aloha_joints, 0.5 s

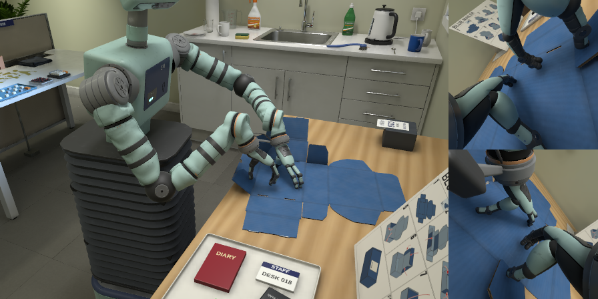R joints 33 7 -24 111 44 -126 77, 478 -75 32, -10 0 -99, 99 2 -10, 52, tips 12 8 105, 18 72 105, 4 72 105. L joints 65 31 -64 85 65 -59 37, 547 -7 -3, 1 -1 -100, -69 73 -2, 81, tips 13 31 88, 18 -110 89, 3 -112 90. Torso joints 208. Base. Camera 615 -1030 658, -23 85 -48, 97 26 -1
[1.128, 0.543, -1.111, 1.488, 1.128, -1.024, 0.651, 1.00, 0.013, 0.031, 0.088, 0.018, -0.110, 0.089, 0.003, -0.112, 0.090, 0.574, 0.130, -0.426, 1.936, 0.772, -2.197, 1.352, 0.64, 0.012, 0.008, 0.105, 0.018, 0.072, 0.105, 0.004, 0.072, 0.105, 0.208, 0.000, 0.000, 0.000]

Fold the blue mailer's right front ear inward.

[1.130, 0.536, -1.118, 1.469, 1.143, -1.030, 0.644, 1.00, 0.012, 0.030, 0.090, 0.018, -0.110, 0.089, 0.002, -0.102, 0.096, 0.590, 0.193, -0.445, 1.984, 0.819, -2.185, 1.360, 0.87, 0.014, -0.006, 0.104, 0.018, 0.080, 0.105, 0.004, 0.081, 0.105, 0.207, 0.000, 0.000, 0.000]
